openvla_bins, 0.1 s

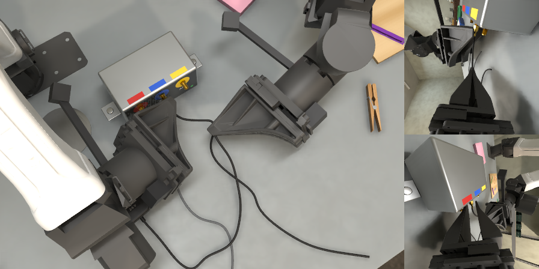R -50 -37 644, 64 -50 59, 36 -48 -80, 17. L 19 -10 632, -70 71 8, 26 15 95, 0. Camera 647, -2 -30 -96

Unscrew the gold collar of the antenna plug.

128 127 127 120 117 131 58 128 128 128 128 128 128 0
